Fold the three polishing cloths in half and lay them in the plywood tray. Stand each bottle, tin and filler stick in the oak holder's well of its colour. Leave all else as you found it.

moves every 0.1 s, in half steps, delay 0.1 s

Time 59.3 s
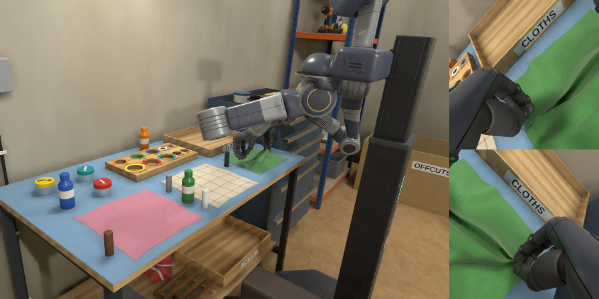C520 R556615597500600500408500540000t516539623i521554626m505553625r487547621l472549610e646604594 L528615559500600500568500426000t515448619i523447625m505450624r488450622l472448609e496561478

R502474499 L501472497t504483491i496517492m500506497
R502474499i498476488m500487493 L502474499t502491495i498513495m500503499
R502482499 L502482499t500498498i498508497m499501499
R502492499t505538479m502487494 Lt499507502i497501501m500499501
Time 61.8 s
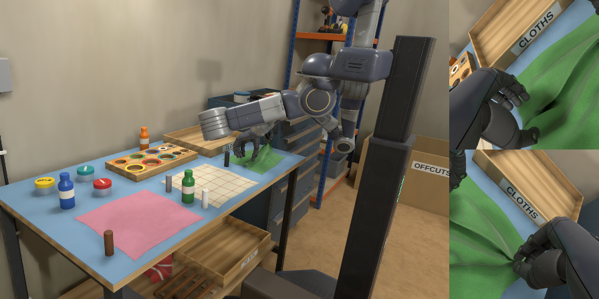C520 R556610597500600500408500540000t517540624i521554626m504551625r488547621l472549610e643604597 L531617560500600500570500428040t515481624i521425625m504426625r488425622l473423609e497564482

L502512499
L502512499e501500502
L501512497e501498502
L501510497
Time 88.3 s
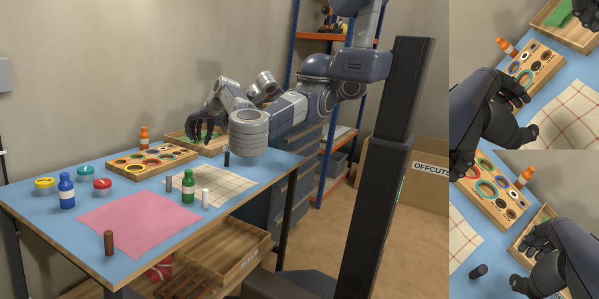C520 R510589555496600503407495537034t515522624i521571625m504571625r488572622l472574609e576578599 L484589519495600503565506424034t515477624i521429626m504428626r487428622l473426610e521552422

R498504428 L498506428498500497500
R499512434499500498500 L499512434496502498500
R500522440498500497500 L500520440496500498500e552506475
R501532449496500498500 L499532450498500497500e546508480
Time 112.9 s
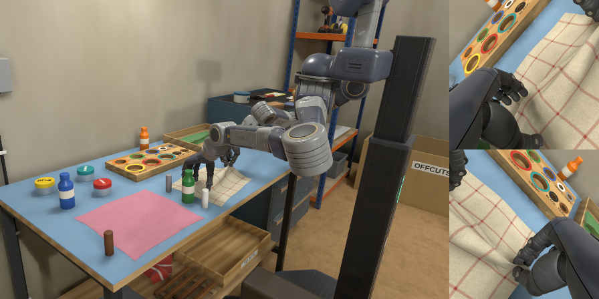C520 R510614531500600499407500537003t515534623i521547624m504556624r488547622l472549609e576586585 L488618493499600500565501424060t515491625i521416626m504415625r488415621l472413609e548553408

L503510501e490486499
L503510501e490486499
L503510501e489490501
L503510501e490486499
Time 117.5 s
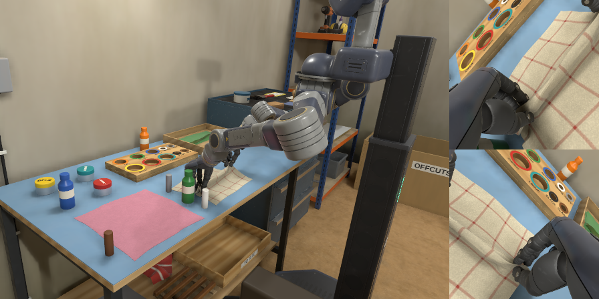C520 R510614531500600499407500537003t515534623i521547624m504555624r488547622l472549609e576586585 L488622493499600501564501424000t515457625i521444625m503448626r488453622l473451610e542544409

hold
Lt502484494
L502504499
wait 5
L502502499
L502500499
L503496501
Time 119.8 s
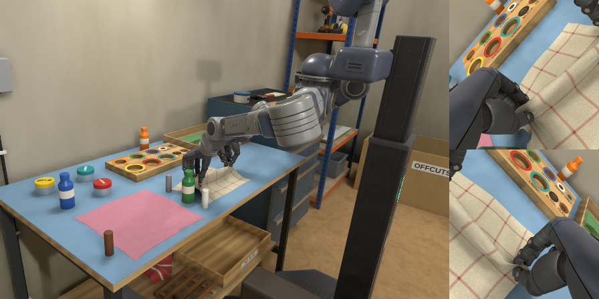C520 R510614531500600499407500537003t515534623i521547624m504555624r488547622l472549609e576586585 L486615495500600500565500424000t515457625i520444625m503449626r488453622l473451610e539539410

hold
R503496501 L503496501
R503494501 L503494501
R503490501 L503490501
R503486501 L503484501
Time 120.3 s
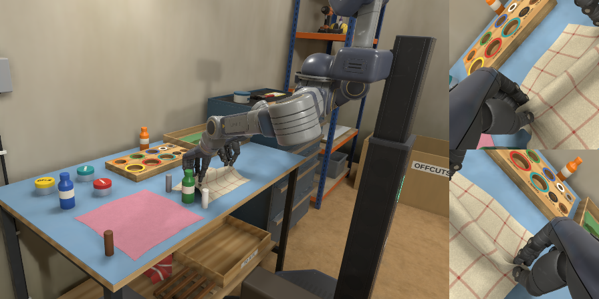C520 R510613531500600499407500537003t515534623i521547624m504555624r488547622l472549609e575586585 L486613495500600500565500424000t515457625i520444625m503449626r488453622l473451610e539538410

R504482502501500502500 L502480503
R504478502 L502476503e497480502
R504474502 L504472502
R504472502 L505470504501500502500
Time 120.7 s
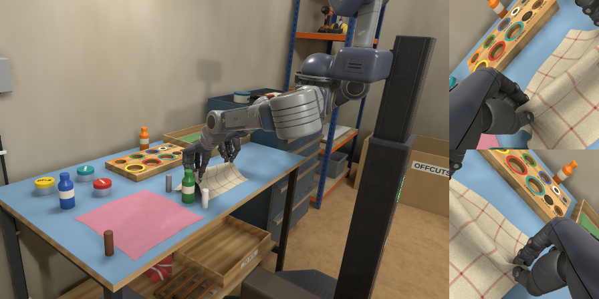C520 R510608532499600500407500537003t515534623i521547624m504555624r488547622l472549609e574584585 L486608495500600500565500424000t515457625i520444625m503449626r488453622l473451610e539534410

R504470502501500502500 L505470504
R502470503 L502470503
R502472503503500501500 L502470503
R505470504 L503468505501500502500
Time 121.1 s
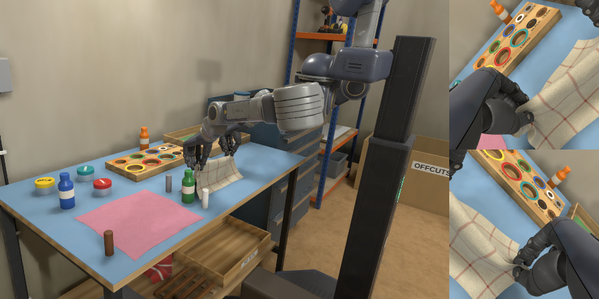C520 R510602533499600501407498537003t515534623i521547624m504555624r488547622l472549609e572582585 L486602496499600501565501424000t515457625i520444625m503449626r488453622l473451610e540531410

R505468504501500502500 L505468504502500503500
R506468506502500503500 L505466504502500503500e505480501
R506468506502500503500 L504466507502500503500
R504468507502500503500 L505468509502500503500
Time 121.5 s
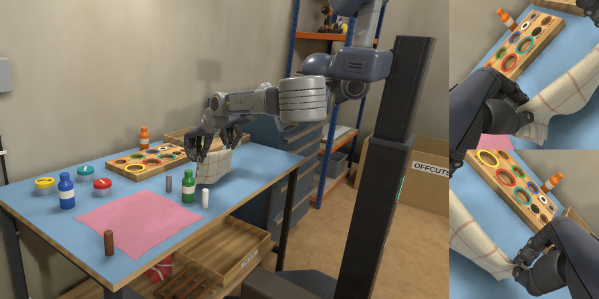C520 R510595534497600502407496537003t515534623i521547624m504555624r488547622l472549609e570579585 L486595497497600502565504424000t515457625i520444625m503449626r488453622l473451610e541527409

R504472507502500503500 L504472507
R504474507e490484506 L505476504501500502500
R505478504501500502500 L505480504501500502500
R504484502 L504482502501500502500
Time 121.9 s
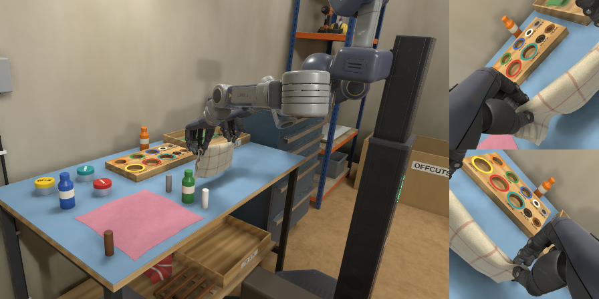C520 R511590535495600503407494537003t515534623i521547624m504555624r488547622l472549609e568576586 L486590498495600503565505424000t515457625i520444625m503449626r488453622l473451610e543525409

R503490501501500502500 L504488502501500502500
R503494501
R503496501 L501496502
hold
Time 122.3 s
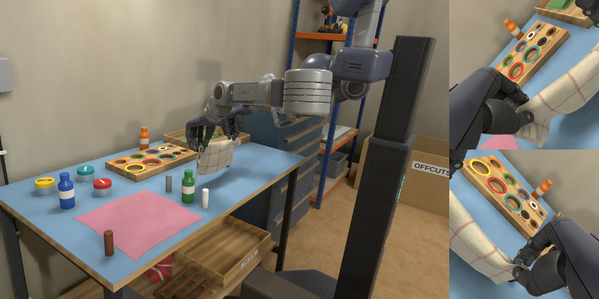C520 R511588535494600504407493537003t515534623i521547624m504555624r488547622l472549609e568576586 L486588498495600503565506424000t515457625i520444625m503449626r488453622l473451610e543524409

L503498501
hold
hold
hold
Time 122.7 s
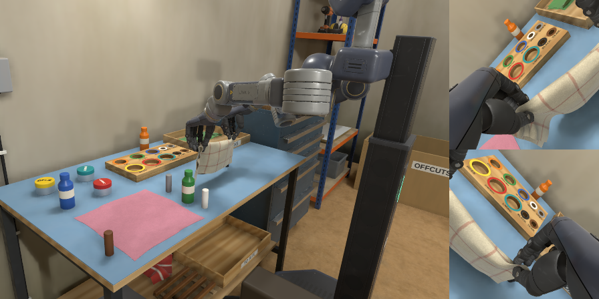C520 R511588535494600504407493537003t515534623i521547624m504555624r488547622l472549609e568576586 L486588499495600503565506424000t515457625i520444625m503449626r488453622l473451610e543524409

hold
hold
hold
hold
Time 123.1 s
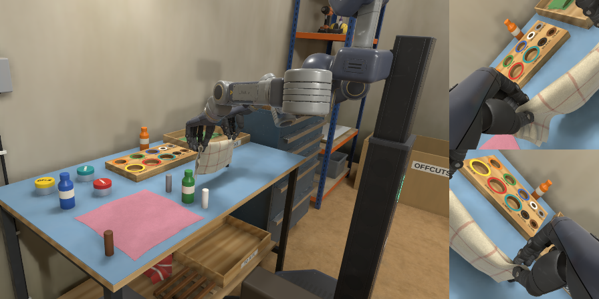C520 R511588535494600504407493537003t515534623i521547624m504555624r488547622l472549609e568576586 L486588499495600503565506424000t515457625i520444625m503449626r488453622l473451610e543524409

hold
hold
hold
hold
hold
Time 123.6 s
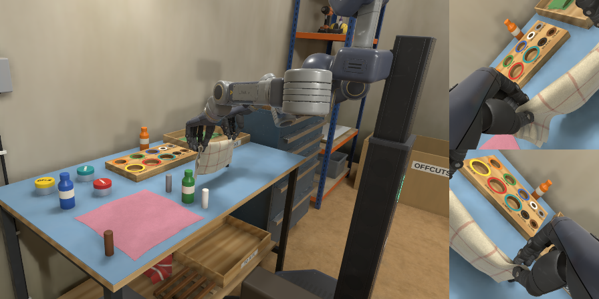C520 R511588535494600504407493537003t515534623i521547624m504555624r488547622l472549609e568576586 L486588499495600503565506424000t515457625i520444625m503449626r488453622l473451610e543524409

hold
hold
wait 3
R503496501 L503496501
R504492502501500502500 L503492501501500502500
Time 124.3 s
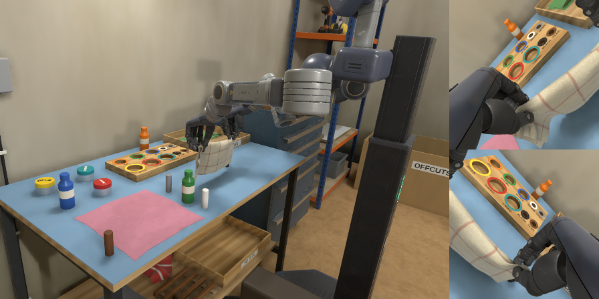C520 R511588535494600504407493537003t515534623i521547624m504555624r488547622l472549609e568575586 L486588499495600503565506424000t515457625i520444625m503449626r488453622l473451610e543524409

R505486501 L503488501
R505480501501500502500 L505482501501500502500e504490500
R505474504502500503500 L505476504504500502500e507486500
R504468507504500502500 L505472504505500504500e512492498
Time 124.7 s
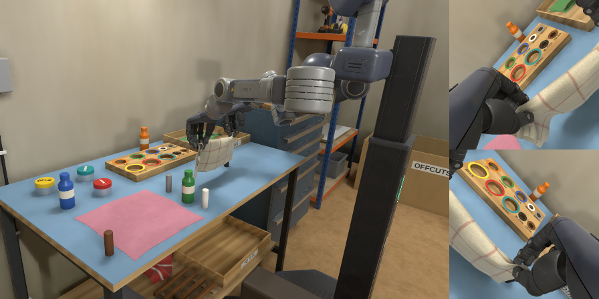C520 R511584536493600505407491537003t515534623i521547624m504555624r488547622l472549609e567574586 L486584499493600505564508424000t515457625i520444625m503449626r488453622l473451610e544522409

R506462506504500502500 L505468504503500505500
R507458508503500505500 L506464506503500505500
R507460517503500505500 L508464514505500504500e500508500
R510464526505500504500 L508470523505500504500e488520500
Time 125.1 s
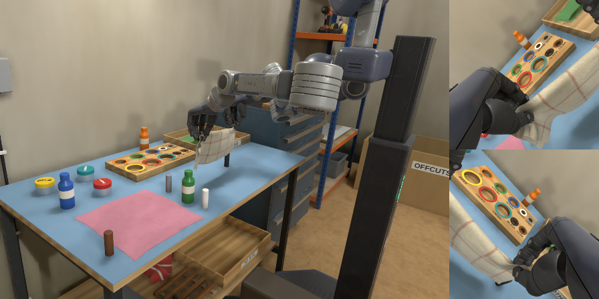C520 R512575538490599507408488537003t515534623i521547624m504555624r488547622l472549609e565569587 L487577501490599508564513424000t515457625i520444625m503449626r488453622l473451610e547522409

R513476539 L511478535e472508507
R513486548502500503500 L513486548501500502500e457486518
R516492556 L516494556502500503500
R518496559501500502500 L518498559
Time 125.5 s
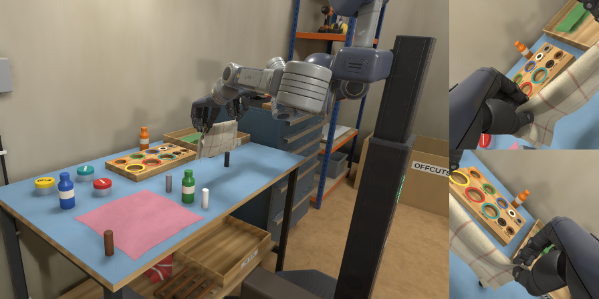C520 R514572548487599509408485536003t515534623i521547624m504555624r488547622l472549609e568570594 L489574510488599510564515425000t515457625i520444625m503449626r488453622l473451610e538521412

R518498559502500503500 L519500561502500503500e432514530
R516498560 L518500559e428526534
R516498560503500501500 L518498559502500503500e431512544
R517498562503500501500 L519498561e433500548
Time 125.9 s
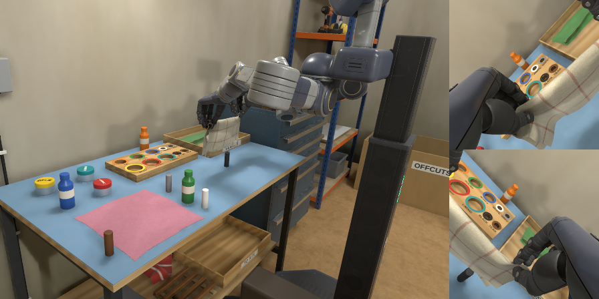C520 R517571561486598511408483536003t515534623i521547624m504555624r488547622l472549609e575573603 L493574524486598511563518425000t515457625i520444625m503449626r488453622l473451610e523523420

R517498562502500503500 L519498561501500502500e435496556
R519498561 L516500560502500503500e440496560
R518498559501500502500e543508540 L516500560
R518498559502500503500 L518498559502500503500e442520568
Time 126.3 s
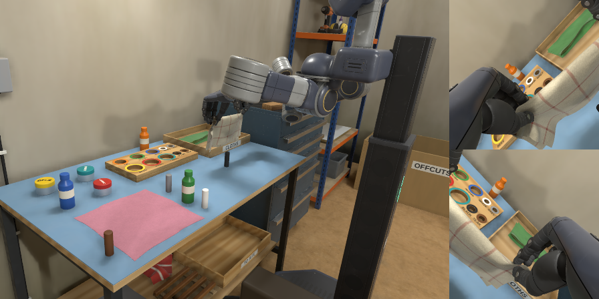C520 R521571575484598512409481536003t515534623i521547624m504555624r488547622l472549609e584575612 L496574537484598512563519425000t515457625i520444625m503449626r488453622l473451610e510522433

R516498560 L518498559e444536571
R516500560501500502500 L518500559502500503500
R516498560 L516500560
R516498560502500503500 L516498560501500502500
